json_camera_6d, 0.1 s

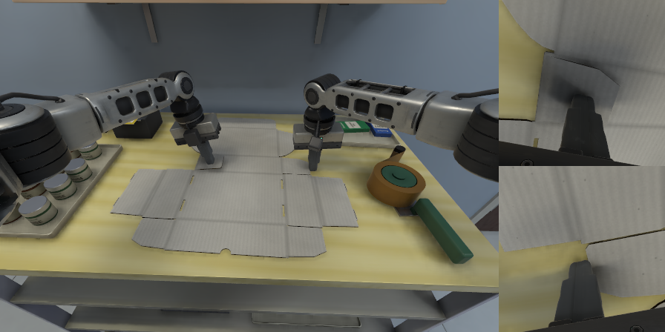R 174 -1 604, 9 75 65, -99 2 11, 0. L -110 -20 614, 24 74 63, 97 -14 -21, 0. Base. Head 0 41. Camera 411, 0 -75 -66
{"right": {"position": [0.174, -0.001, 0.604], "rotation": [-0.068, 0.660, -0.748, -0.994, 0.024, 0.111], "gripper": 0.000}, "left": {"position": [-0.110, -0.020, 0.614], "rotation": [0.069, -0.656, 0.752, 0.968, -0.138, -0.210], "gripper": 0.000}, "base": [0.000, 0.000, 0.000], "head": [-0.001, 0.721]}

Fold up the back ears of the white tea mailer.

{"right": {"position": [0.169, -0.003, 0.603], "rotation": [-0.067, 0.660, -0.748, -0.994, 0.021, 0.107], "gripper": 0.000}, "left": {"position": [-0.111, -0.011, 0.622], "rotation": [0.069, -0.655, 0.753, 0.969, -0.136, -0.207], "gripper": 0.000}, "base": [0.000, 0.000, 0.000], "head": [-0.001, 0.721]}
